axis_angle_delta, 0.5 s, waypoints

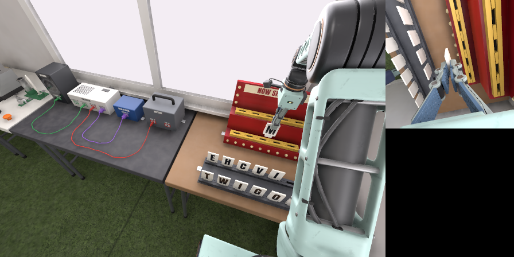R 572 -1 238, 0 -1 -100, 100 0 0, 5. Base. Camera -5 161 750, 64 22 -74, 32 -95 0

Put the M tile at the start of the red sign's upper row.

position: 8.5 11.4 4.2; rotation: 0.68 -0.74 0.00 0.3; gripper: 0.0
base: 0.0 0.0 0.0
